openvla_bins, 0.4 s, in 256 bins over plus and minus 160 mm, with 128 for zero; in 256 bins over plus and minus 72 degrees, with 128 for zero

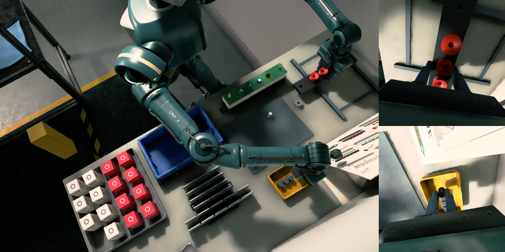R 365 157 947, 12 37 92, 50 78 -38, 16. L 514 -204 1068, 13 36 92, 49 79 -38, 48. Base. Camera 1028, -13 -36 -92

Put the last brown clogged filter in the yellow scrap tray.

130 133 140 128 128 128 73 128 128 128 128 128 128 88 128 128 128
